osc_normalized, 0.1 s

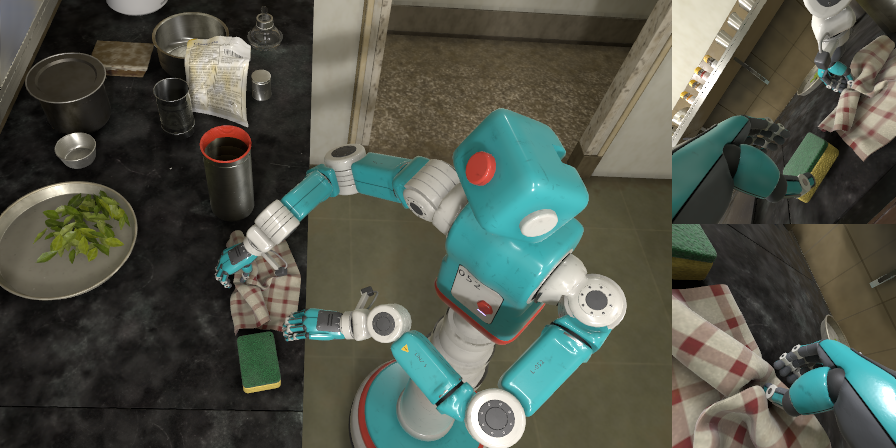R 330 -354 24, 5 -2 -100, 91 -41 5, 16, tips 10 19 82, 14 45 82, 3 45 83, -8 45 81, -19 45 72. L 331 -174 89, 26 -39 -88, -57 68 -47, 41, tips 10 -5 82, 14 -56 82, 3 -56 83, -8 -56 81, -18 -57 72. Camera 657 142 1004, -46 -38 -80, -70 71 7

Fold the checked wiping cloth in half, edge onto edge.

[0.002, -0.001, -0.002, 0.000, 0.000, 0.000, 0.35, 0.000, 0.012, -0.001, 0.000, 0.000, 0.000, 0.000, 0.000, 0.000, 0.000, 0.000, 0.000, 0.000, 0.000, 0.000, 0.000, 0.000, 0.000, 0.000, 0.000, 0.000, -0.28, 0.000, 0.000, 0.000, 0.000, 0.000, 0.000, 0.000, 0.000, 0.000, 0.000, 0.000, 0.000, 0.000, 0.000, 0.000]
